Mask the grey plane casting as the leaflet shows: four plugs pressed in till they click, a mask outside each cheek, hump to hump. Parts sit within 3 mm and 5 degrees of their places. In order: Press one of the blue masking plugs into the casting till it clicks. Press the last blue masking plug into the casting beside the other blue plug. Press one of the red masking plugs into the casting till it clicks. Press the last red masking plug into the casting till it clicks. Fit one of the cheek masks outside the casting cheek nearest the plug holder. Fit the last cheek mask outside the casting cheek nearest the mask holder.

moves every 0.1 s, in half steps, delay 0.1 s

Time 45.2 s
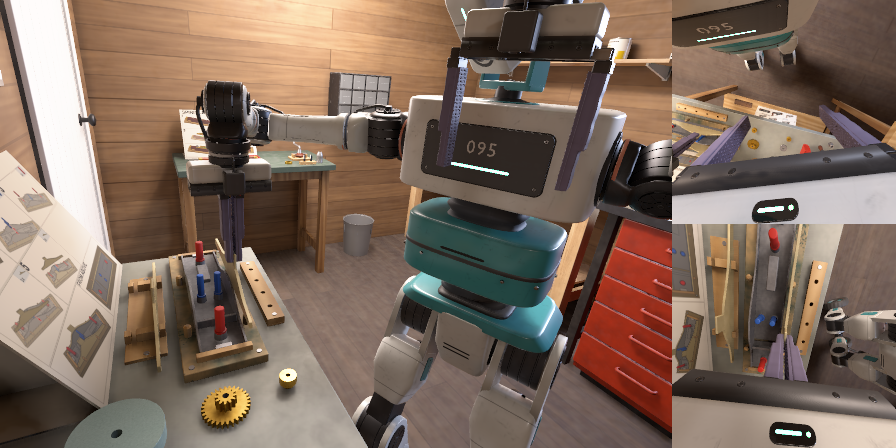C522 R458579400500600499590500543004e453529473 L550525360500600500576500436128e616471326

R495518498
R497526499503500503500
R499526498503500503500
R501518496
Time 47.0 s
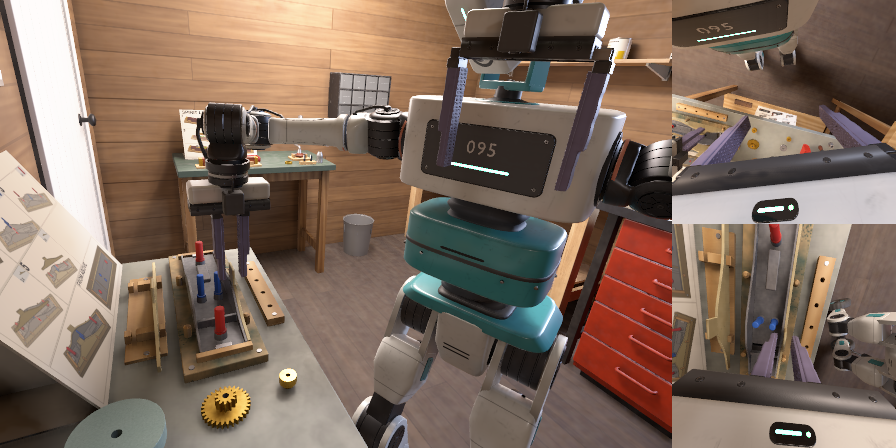C522 R457587400500600500590500543026e453532474 L550525360500600500576500436128e616471326

R497486499
R495460498
R485448493
R469458486
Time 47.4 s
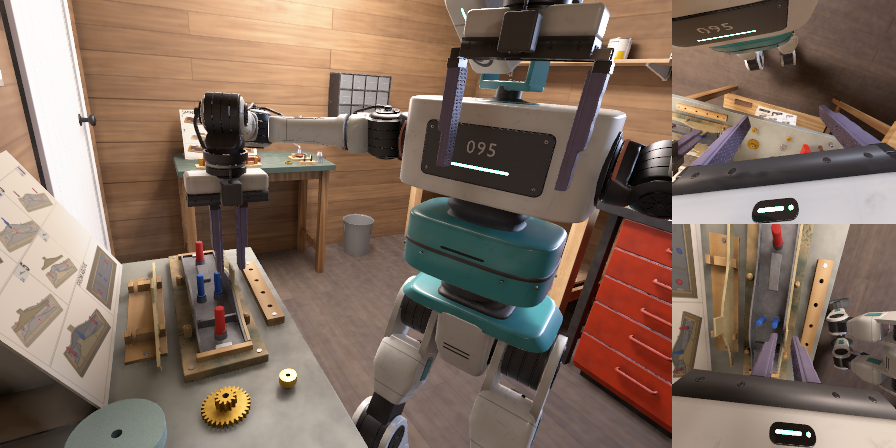C522 R456582399500600499590500543026e453531473 L550525360500600500576500436128e616471326

R446474475
R423486464
R410498458
R408510457e495492446
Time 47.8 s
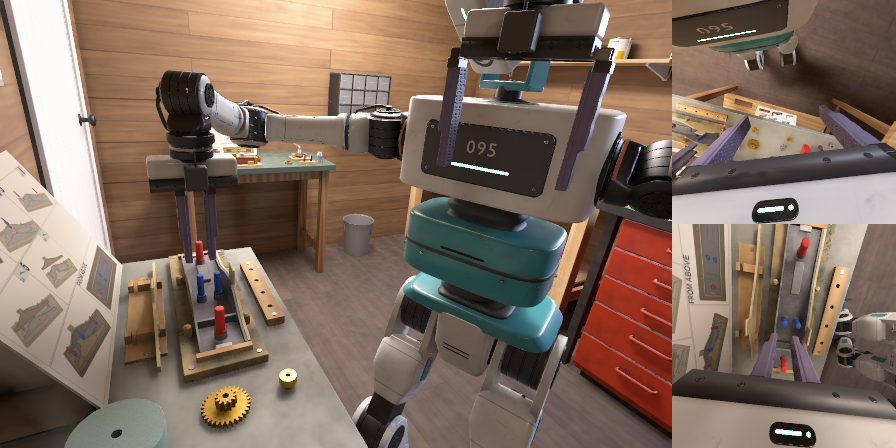C522 R443576393501600500590499543026e452529466 L550525360500600500576500436128e616471326

R421528463
R444548474
R467556486
R485546495
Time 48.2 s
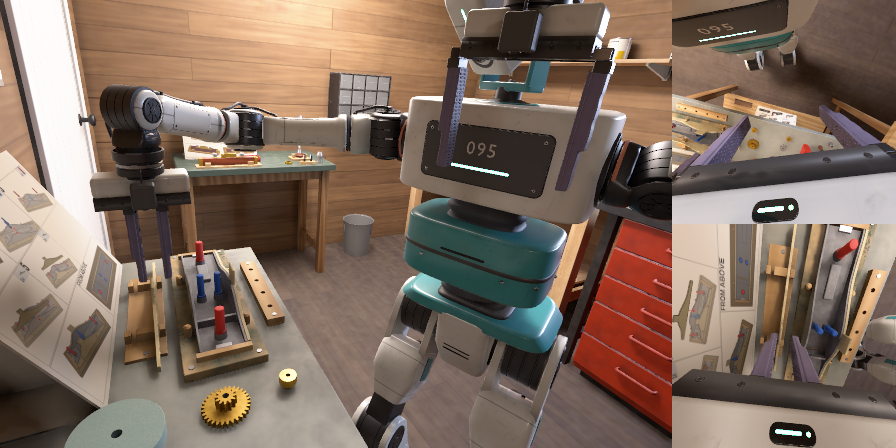C522 R428584386501600500590499543026e451530456 L550525360500600500576500436128e616471326

R497528499
R500512500
hold
hold
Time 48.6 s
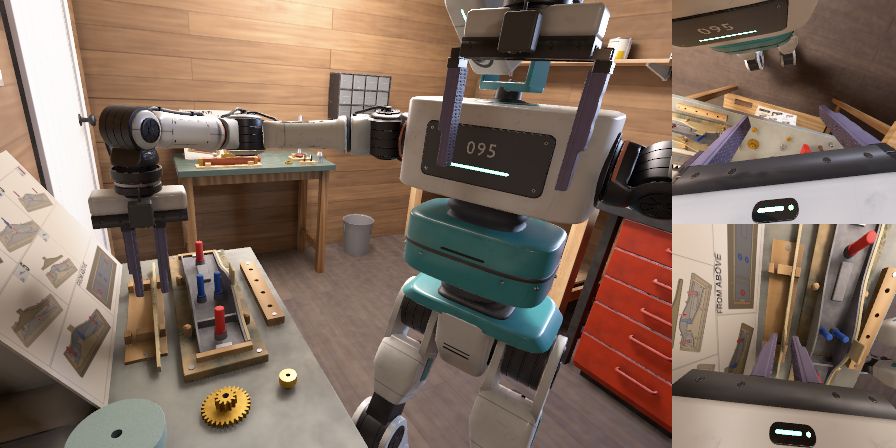C522 R427589385500600500590500543026e452532456 L550525360500600500576500436128e616471326

hold
R500500500500500500474
hold
hold
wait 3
